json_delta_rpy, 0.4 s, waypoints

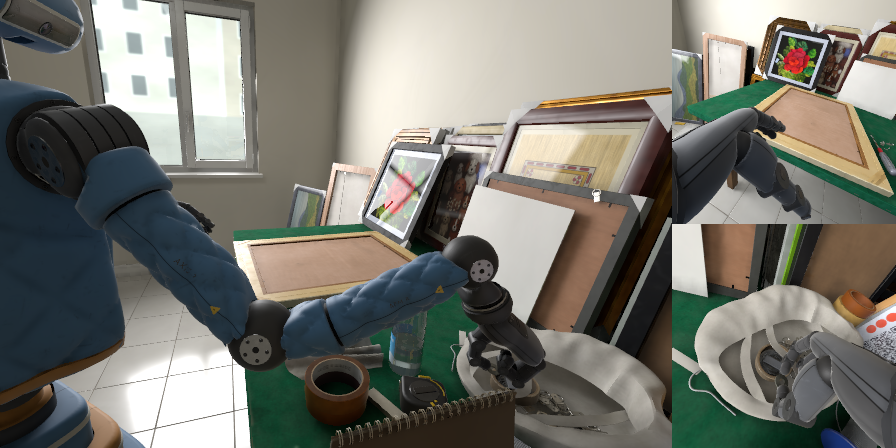R 354 -762 43, 16 20 -97, 18 -97 -17, 7, tips 17 29 108, 25 60 109, 6 44 65, -13 42 58. L 433 23 130, -4 -74 -67, -100 8 -2, 96, tips 17 13 122, 29 -106 123, 6 -107 125, -18 -107 121. Camera -163 -719 403, 87 42 -26, 45 -89 4

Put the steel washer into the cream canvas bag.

{"right": {"position": {"x": -7.5, "y": -2.9, "z": -18.3}, "rotation": {"roll": -1.6, "pitch": 3.1, "yaw": -0.3}, "grip": 0.06, "thumb": {"thumb_x": -0.1, "thumb_y": 0.0, "thumb_z": 0.0}, "middle": {"middle_x": 0.0, "middle_y": 0.0, "middle_z": -0.1}, "ring": {"ring_x": 0.1, "ring_y": 0.0, "ring_z": -0.1}}, "left": {"position": {"x": 0.0, "y": -0.1, "z": 0.0}}}
